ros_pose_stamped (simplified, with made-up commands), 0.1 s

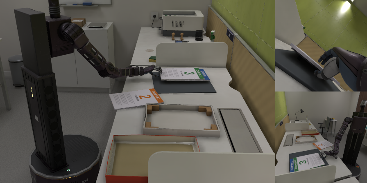R 649 -299 41, 63 -53 -57, 44 -37 82, 26, tips 12 20 104, 18 58 105, 3 59 105, -10 59 102, -23 61 92. Base. Camera -743 -1676 812, 59 69 -42, 76 -65 -1
pose: {position: {x: 0.6486, y: -0.2990, z: 0.0410}, orientation: {x: 0.804, y: 0.374, z: 0.196, w: 0.419}}
gripper: {position: 0.0262}
thumb: {thumb_x: 0.0124, thumb_y: 0.0196, thumb_z: 0.1044}
index: {index_x: 0.0182, index_y: 0.0583, index_z: 0.1054}
middle: {middle_x: 0.0030, middle_y: 0.0586, middle_z: 0.1050}
ring: {ring_x: -0.0104, ring_y: 0.0589, ring_z: 0.1021}
little: {little_x: -0.0230, little_y: 0.0607, little_z: 0.0916}
base: {forward: 0.0000, left: 0.0000, turn_left: 0.000}

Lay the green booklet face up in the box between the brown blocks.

pose: {position: {x: 0.6675, y: -0.3129, z: 0.0381}, orientation: {x: 0.804, y: 0.375, z: 0.196, w: 0.418}}
gripper: {position: 0.0267}
thumb: {thumb_x: 0.0125, thumb_y: 0.0194, thumb_z: 0.1044}
index: {index_x: 0.0182, index_y: 0.0585, index_z: 0.1054}
middle: {middle_x: 0.0030, middle_y: 0.0581, middle_z: 0.1051}
ring: {ring_x: -0.0101, ring_y: 0.0592, ring_z: 0.1016}
little: {little_x: -0.0227, little_y: 0.0607, little_z: 0.0921}
base: {forward: 0.0001, left: 0.0001, turn_left: 0.000}
